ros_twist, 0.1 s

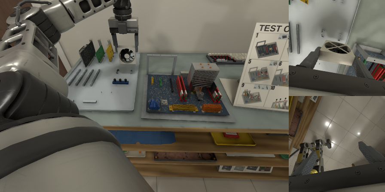R 334 -439 272, 0 0 -100, 0 -100 0, 110. L 411 506 143, 0 0 -100, 70 -71 0, 79. Base. Head 46 45. Camera 96 59 373, 49 51 -70, 72 -69 0

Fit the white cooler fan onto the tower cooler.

right_twist: {linear: {x: 0.000, y: 0.000, z: 0.000}, angular: {x: 0.00, y: 0.00, z: 0.00}}
right_gripper: {position: 0.110}
left_twist: {linear: {x: 0.036, y: -0.154, z: 0.171}, angular: {x: 0.00, y: 0.00, z: 0.00}}
left_gripper: {position: 0.074}
cmd_vel: {linear: {x: 0.000, y: 0.000}, angular: {z: 0.00}}
head: {pan: 0.00, tilt: 0.00}
